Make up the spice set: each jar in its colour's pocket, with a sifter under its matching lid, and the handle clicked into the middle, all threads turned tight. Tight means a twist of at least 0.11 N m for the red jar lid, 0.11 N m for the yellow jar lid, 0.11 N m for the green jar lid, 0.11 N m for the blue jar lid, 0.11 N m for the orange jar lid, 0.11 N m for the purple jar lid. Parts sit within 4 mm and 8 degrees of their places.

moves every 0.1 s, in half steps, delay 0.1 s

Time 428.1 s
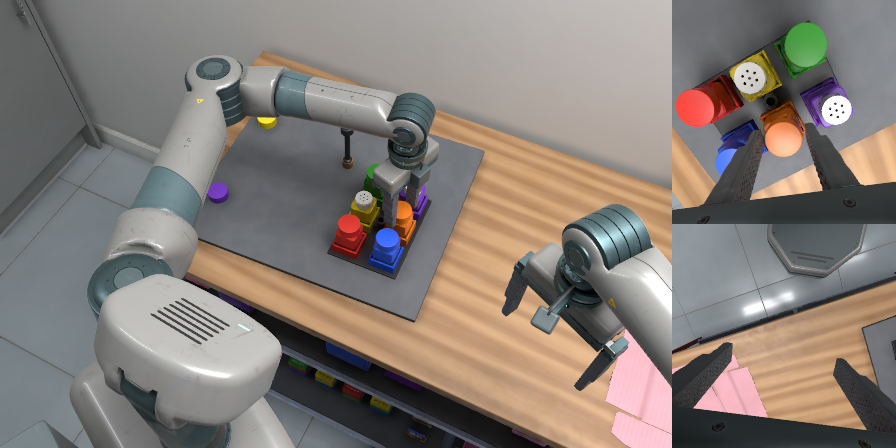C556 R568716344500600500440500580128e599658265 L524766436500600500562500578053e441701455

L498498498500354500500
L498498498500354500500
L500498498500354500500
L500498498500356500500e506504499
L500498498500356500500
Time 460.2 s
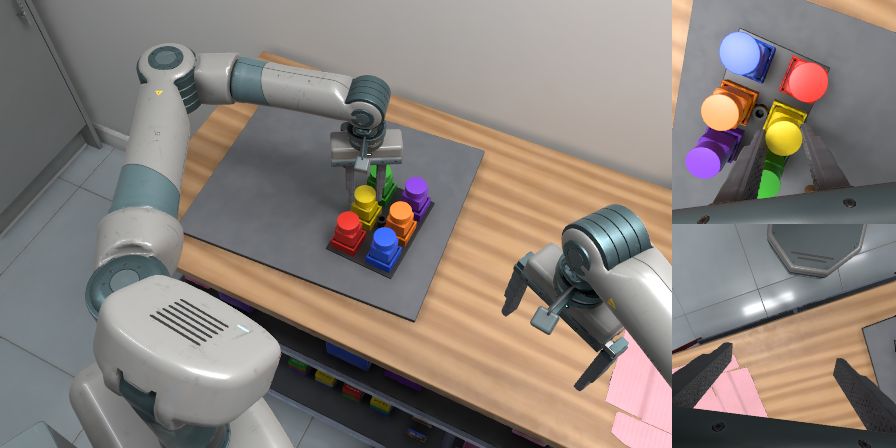C556 R568716344500600500440500580128e599658265 L507766445500600500401500517043e422696456

L498502498500646500500
L498502498500646500500
L498502498500646500500e508496500
L498502498500646502500
L498502498502646502500
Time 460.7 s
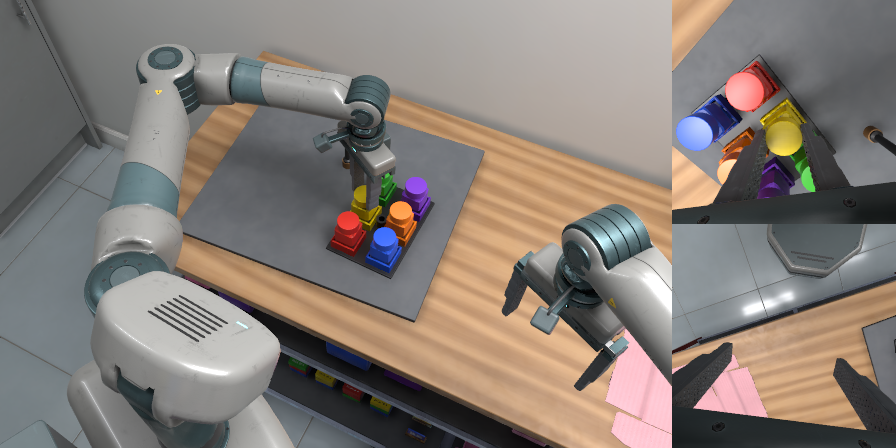C556 R568717344500600500440500580128e599657265 L507766445501600500458501591043e422696456

L498502498502646500500
L498502498500646500500
L498502498500646500500e508496500
L498502498500646500500
L498502498500646500500
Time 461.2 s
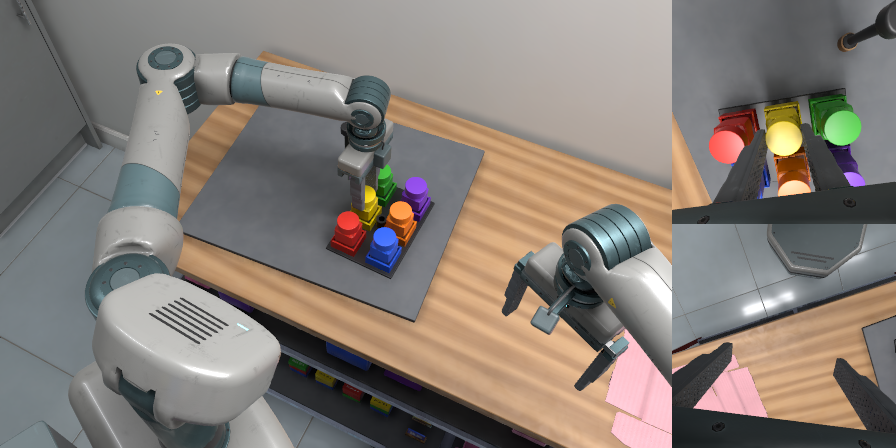C556 R568716344500600500440500580128e599658265 L506766445500600500567500574043e422695456

L498502500500646500500
L498502500500646500500e508498500
L500502500502646500500
L500502498502646500500
L500502498502646500500
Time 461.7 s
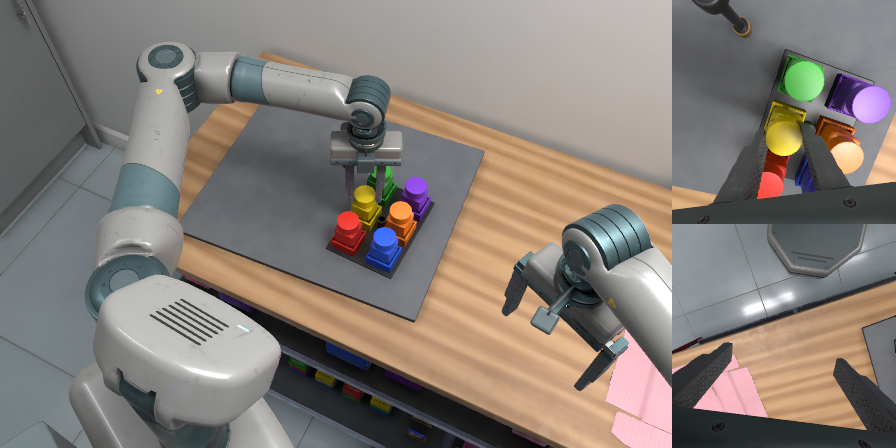C556 R567716344500600500440500580128e599658265 L506766445500600500597500477043e422695456

L500502500500646500500
L500502500500646500500e504496501
L500502498500642500500
L500502498500606500500
L500502498500562500500
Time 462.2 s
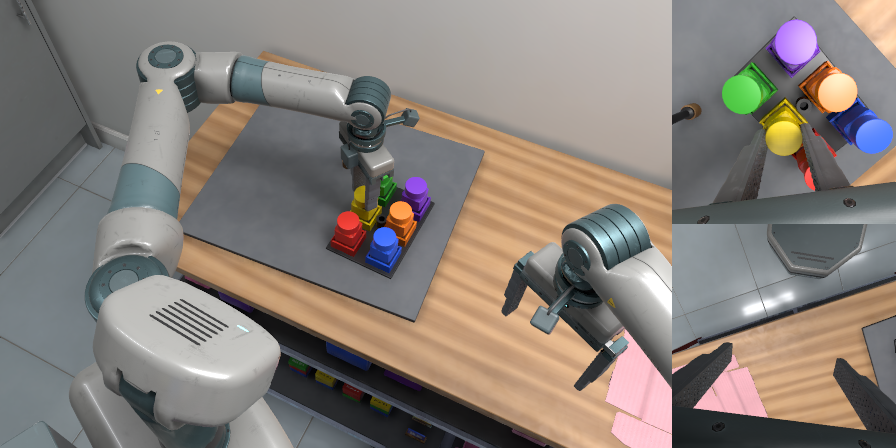C556 R567716344500600500440500580128e599658265 L506766445500600500537500407043e422694456

hold
hold
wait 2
L500498498500500500500
hold
hold
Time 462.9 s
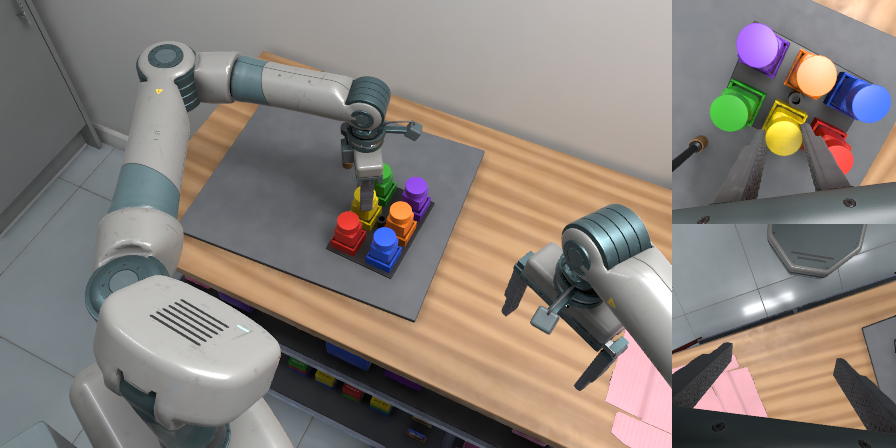C556 R568716344500600500440500580128e599658265 L506766445500600500510500400043e422694456

hold
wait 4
L500498498500496500510
L500500498500486500500
L500500498500446500500
L500500498500404500500
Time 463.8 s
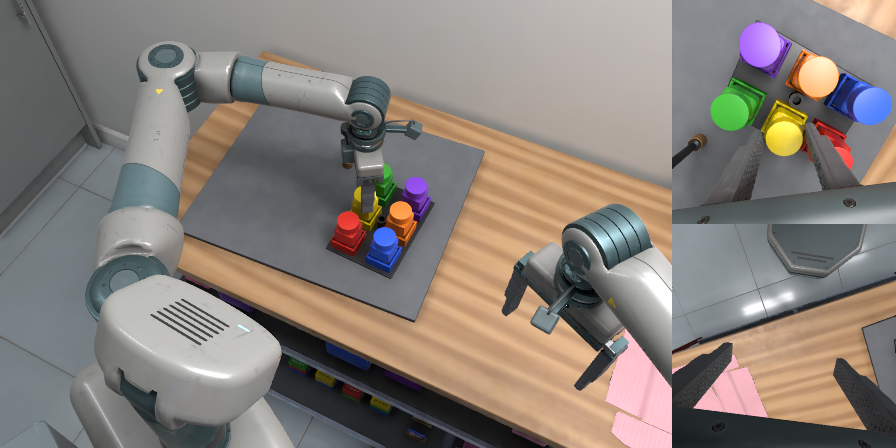C556 R568716344500600500440500580128e599658265 L506766445500600500520500402053e422695456

L500498498502374500500
L499498496502362500500e506498501
L499498496500358500500
L499498496500356500500
L500498498500354500500
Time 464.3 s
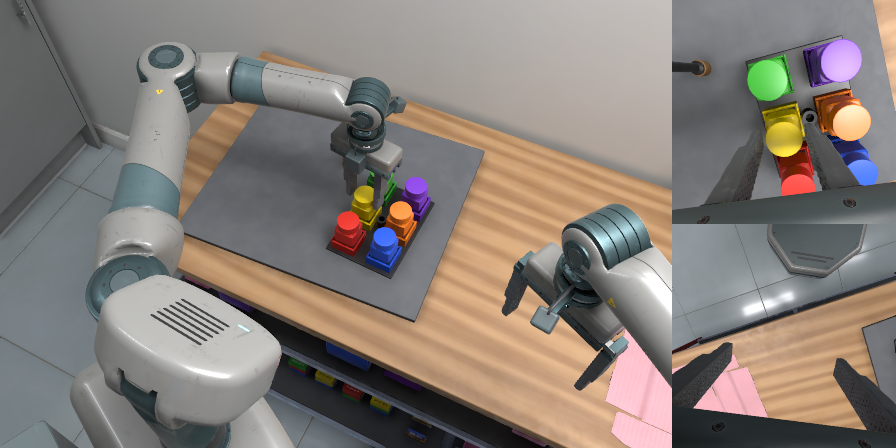C556 R568716344500600500440500580128e599658265 L506767445500600500588500452053e422695456

L500498498500354500500e508498500
L500498498500356500500
L500496498500356500500
L498496498500356500500
L498496498502356502500
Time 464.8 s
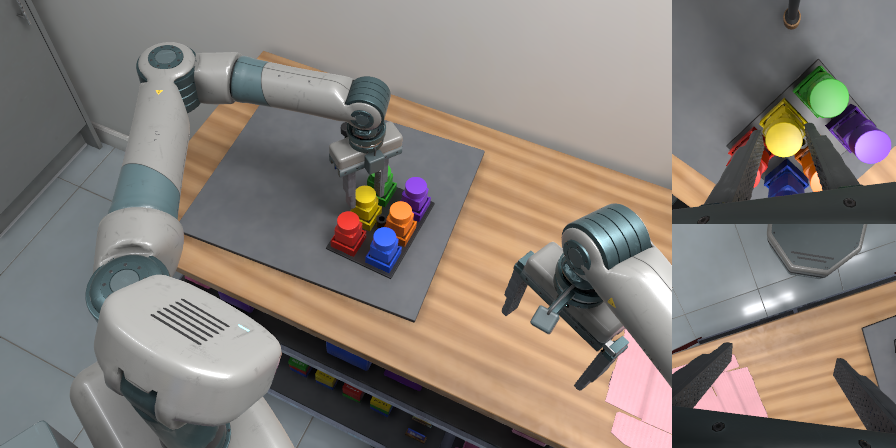C556 R568716344500600500440500580128e599658265 L506766445500600500584500553053e422695456

L499498496500356502500e506500501
L499498496500356500500
L501498496500354500500
L500498498500354500500
L500498498500356500500e506498501
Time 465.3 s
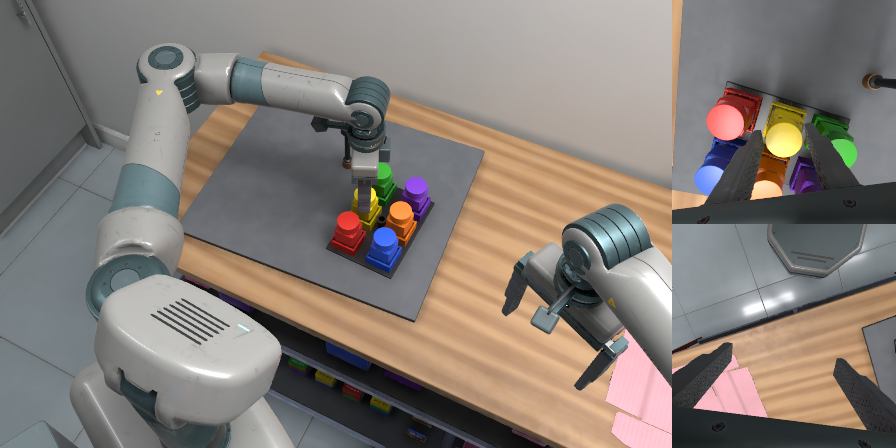C556 R568716344500600500440500580128e599658265 L506766445500600500484500599053e422696456

L500498498500356500500
L500496498502356500500
L499496496500356500500
L500496498500366500500
L500498498500408500500
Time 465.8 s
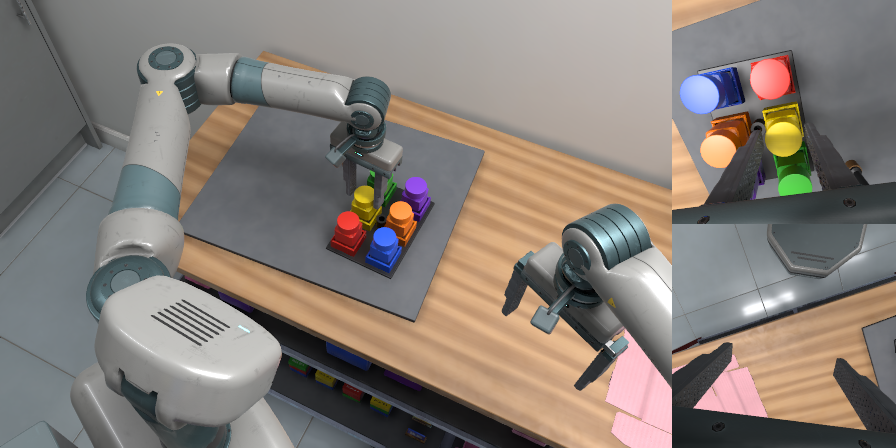C556 R568716344500600500440500580128e599658265 L506766445500600500410500544053e422696456

L500498498500452500486e508494500
L499498496500488500500
L499498496500512500500
L499498496500556500500
L500498498500598500500
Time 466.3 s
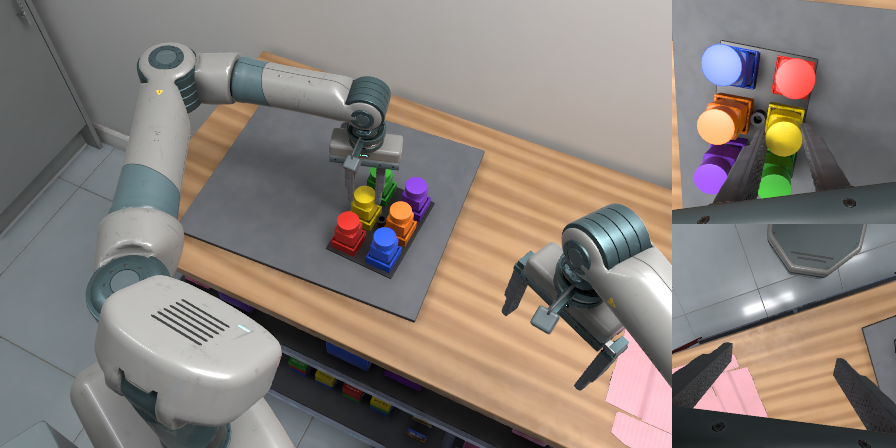C556 R568716344500600500440500580128e599658265 L506766445500600500403500525043e422695456

L500498498500630500500
L500498498500640500500e504498501
L500498498500644500500
L497498496500644500500
L497498496500644500500
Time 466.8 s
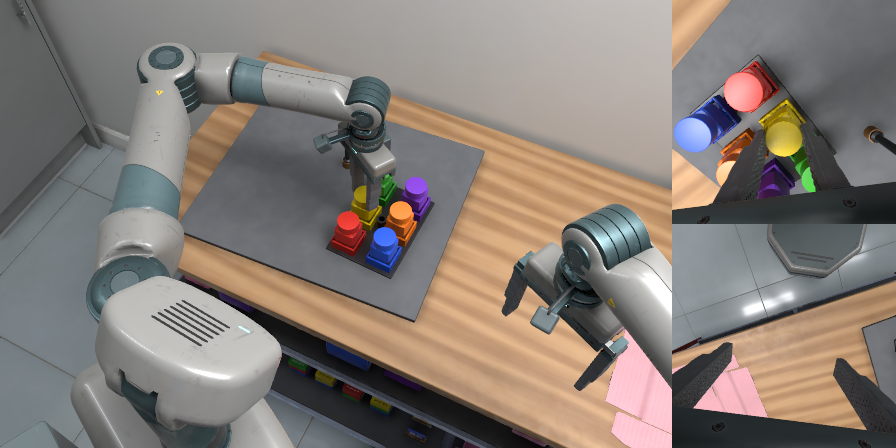C556 R568716344500600500440500580128e599658265 L506766445500600500468500595043e422695456

L497498496500644500500e506496501
L500498498500644500500
L500498498500644500500
L500498498500644500500
L500498498500644500500
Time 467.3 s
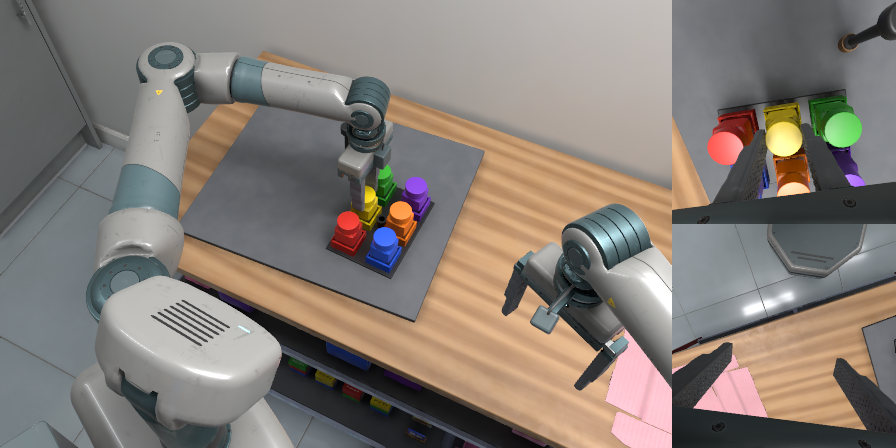C556 R568716344500600500440500580128e599658265 L506767445500600500567500575043e422695456

L500498498500644500500e508496500
L500498498500644500500
L500498498502644500500
L498498498502644500500
L498498498500644500500
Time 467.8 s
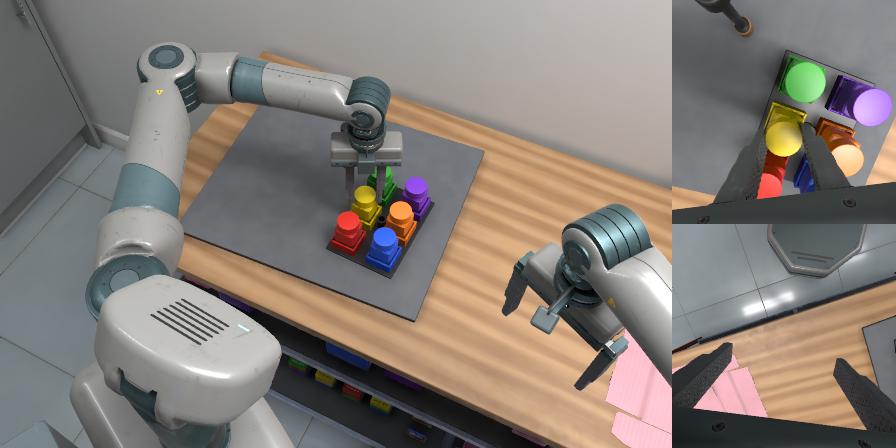C556 R568716344500600500440500580128e599658265 L507767445500600500599500489043e422695456

L498498498500644500500e506496501
L497498496500644500500
L499498496500646500500
L500498498500632500500
L500498498500588500500
